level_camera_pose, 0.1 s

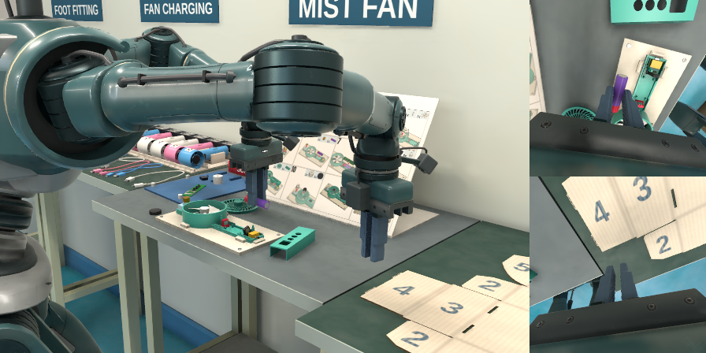R 165 354 827, 0 100 0, 52 0 -86, 10. L -19 381 1176, -1 100 0, -71 0 -70, 16. Base. Camera 452, 0 27 96, 100 0 0
R541589457500600500552500414010 L495595544499600500429500430016 B500500500

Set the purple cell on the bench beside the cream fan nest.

L503599550500600501429500430011
